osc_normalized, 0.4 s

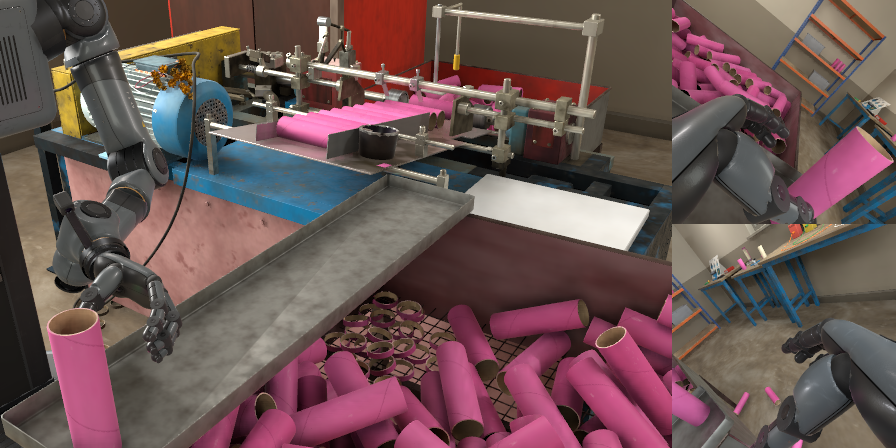R 369 -331 372, 76 47 -45, 49 -87 -8, 96, tips 17 -13 122, 29 106 123, 6 107 125, -18 107 121. L 620 -115 346, 54 -79 -28, -82 -57 1, 74, tips 17 -1 124, 28 -92 125, 6 -92 124, -17 -92 121. Base. Camera 1272 -493 847, -57 69 -45, 77 63 -1

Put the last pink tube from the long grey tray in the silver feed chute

[0.000, 0.000, 0.000, 0.000, 0.000, 0.000, -1.00, 0.000, 0.000, 0.000, 0.000, 0.000, 0.000, 0.000, 0.000, 0.000, 0.000, 0.000, 0.000, -0.007, -0.024, -0.001, -0.003, -0.004, -0.004, -0.54, 0.000, 0.000, 0.000, 0.000, 0.000, 0.000, 0.000, 0.000, 0.000, 0.000, 0.000, 0.000, 0.000, 0.000, 0.000]
